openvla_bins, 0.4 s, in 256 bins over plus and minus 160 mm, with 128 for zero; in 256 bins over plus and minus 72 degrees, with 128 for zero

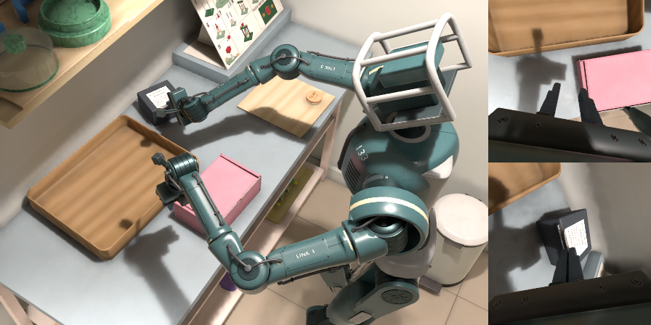R -240 -191 1886, -47 -17 87, -32 -88 -35, 1. L -180 107 1556, -16 46 88, 84 -40 36, 33. Base. Camera 2290, 1 -63 -77

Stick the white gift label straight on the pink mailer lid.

127 119 121 128 128 128 0 128 128 128 128 128 128 76 128 128 128
